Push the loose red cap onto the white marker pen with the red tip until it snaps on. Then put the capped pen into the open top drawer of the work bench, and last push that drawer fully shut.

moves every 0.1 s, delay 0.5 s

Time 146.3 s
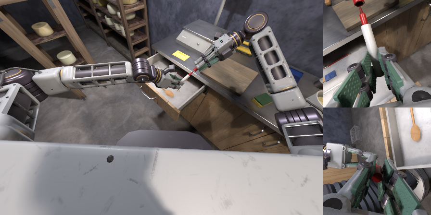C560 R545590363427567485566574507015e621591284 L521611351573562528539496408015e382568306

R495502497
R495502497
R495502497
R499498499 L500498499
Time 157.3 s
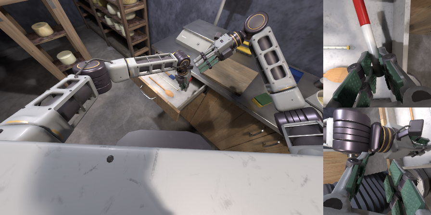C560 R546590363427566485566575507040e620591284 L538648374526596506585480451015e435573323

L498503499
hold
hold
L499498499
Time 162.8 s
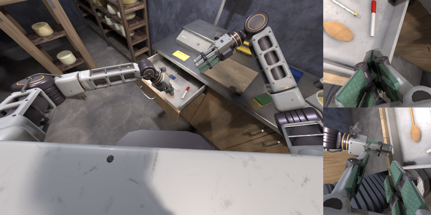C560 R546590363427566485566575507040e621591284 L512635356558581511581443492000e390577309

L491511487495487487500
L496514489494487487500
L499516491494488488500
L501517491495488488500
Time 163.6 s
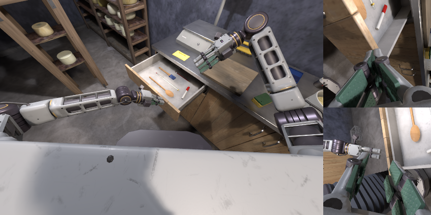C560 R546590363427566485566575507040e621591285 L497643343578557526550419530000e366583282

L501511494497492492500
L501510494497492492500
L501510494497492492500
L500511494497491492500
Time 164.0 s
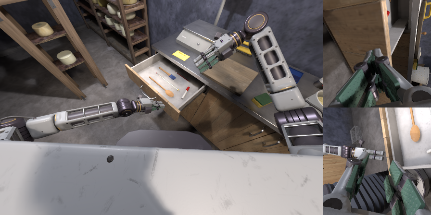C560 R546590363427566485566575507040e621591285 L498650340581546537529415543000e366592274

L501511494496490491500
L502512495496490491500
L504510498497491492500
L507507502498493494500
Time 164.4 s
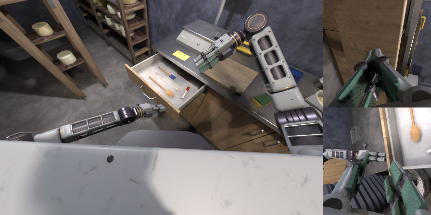C560 R546590364427566485566575507040e621591285 L498655337581538544513415551000e369603262

L510505506499496497500e521516492
L513501510500498498500e519514500
L515499513e519513506
L517499515
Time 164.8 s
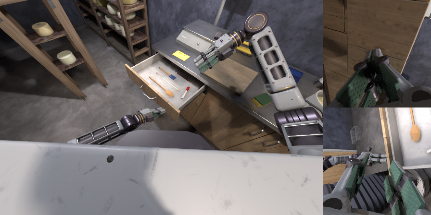C560 R546590364427566485566575507040e621591285 L499661335579531554494417556000e375614248

L521498519
L526498524
L529497527
L531498528
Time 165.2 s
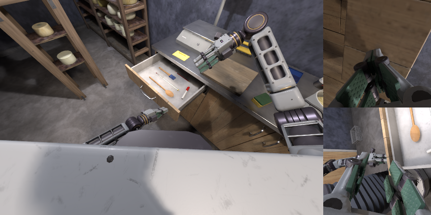C560 R546590364427566485566575507040e621591285 L504663339577527558486419557000e384621243

L531498528
L531498528
L531498528
L531498528
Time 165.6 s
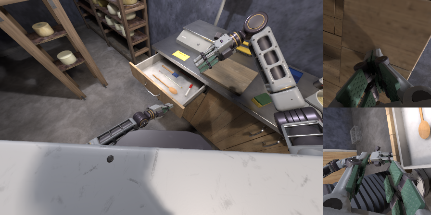C559 R546590364427566485566575507040e621591286 L514663349577527558486419557000e394627249

L531498528
L531498529
L531498528
L530498528
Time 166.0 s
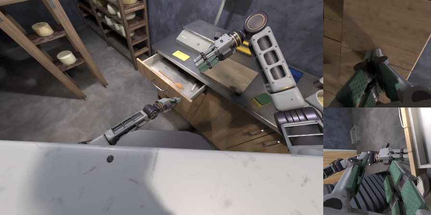C560 R546590364427566485566575507040e621591285 L528663361577527558486419557000e408630260

L528498526
L525498523
L522498520
L519498517
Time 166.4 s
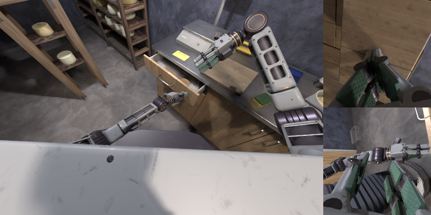C560 R546590364427566485566575507040e621591285 L542663375577527558486419557000e422629273

L516498514
L514498512
L512498511
L509498509
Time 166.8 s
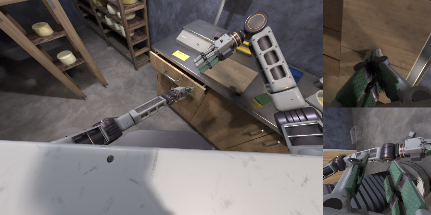C560 R546590363427566485566575507040e620591285 L555663386577527558486419557000e435623287

L505498505
L502497502
hold
hold
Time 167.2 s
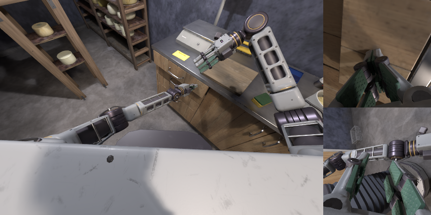C560 R546590363427566485566575507040e620591285 L562663393577527558486419557000e444614297

hold
hold
L501497500
L503497501
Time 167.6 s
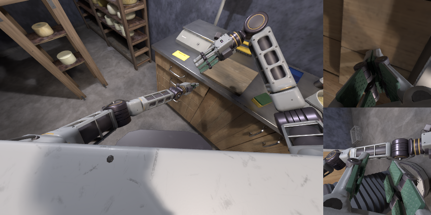C560 R546590363427566485566575507040e620591285 L565663395577527558487419557000e448608302

L504497502
L504497502
L503498501
L502498501
L502497501
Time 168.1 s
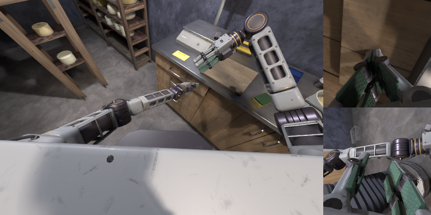C560 R546590363427566485566575507040e620591285 L565663396577528557487419557000e449607303

L503497500
L503497501
L498497498
L498497497
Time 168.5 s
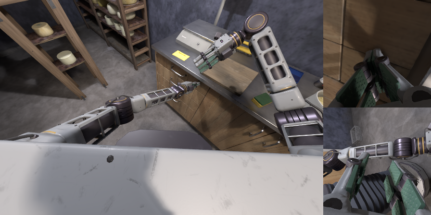C560 R546590363427566485566575507040e620591284 L567663398577527558486419557000e453604305

hold
hold
hold
L499497497
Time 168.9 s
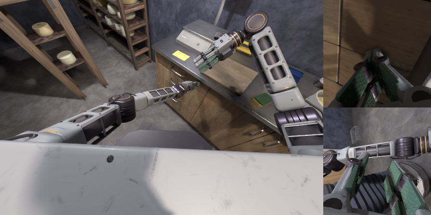C560 R546590363427566485566575507040e621591285 L569663399577527557486419557000e457601307

hold
L496498494
L491498489499500500540
L486497485499500500540
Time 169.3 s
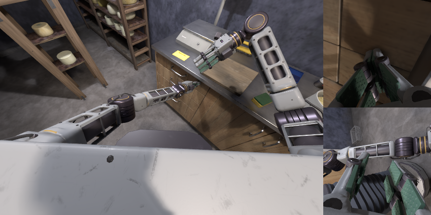C560 R546590363427566485566575507040e620591284 L568663399577527558487419557000e455601306

L484494483500500500540
L483493482501500500540
L483493482501500499532e484526473
L480491480e484526470
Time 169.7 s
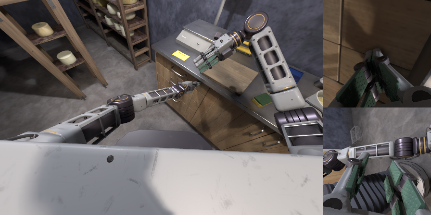C560 R546590363427566485566575507040e620591284 L567663398577528558487419557000e454602306

L477489476e481524468
L477490479
L483491484
L492494490
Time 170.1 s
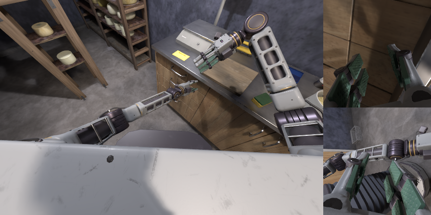C560 R546590363427566485566575507040e620591285 L561662391577528557487419557054e444615296

L497497496500500500500
hold
hold
hold
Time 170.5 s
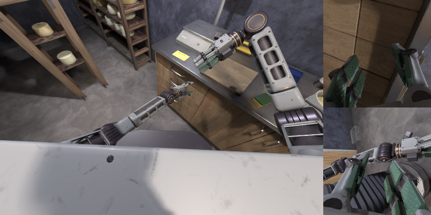C560 R546590363427566485566575507040e620591285 L551659383577528558487419557060e436626281

hold
hold
L500498498
hold
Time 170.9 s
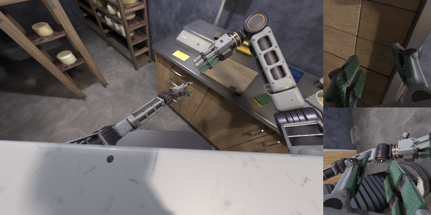C560 R546590363427566485566575507040e620591285 L550658382577528558487419557060e434628278

hold
L500498499
hold
hold
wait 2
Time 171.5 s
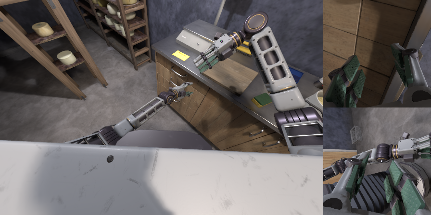C560 R546590363427566485566575507040e620591285 L550658382577528557487419557060e434628278

hold
hold
hold
hold
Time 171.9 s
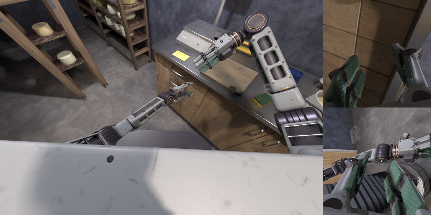C560 R546590363427566485566575507040e620591285 L550658382577528557487419557060e435628278

hold
hold
hold
hold
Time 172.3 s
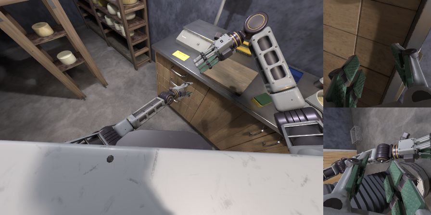C560 R546590363427566485566575507040e620591285 L550658382577528557487419557060e435628278

done
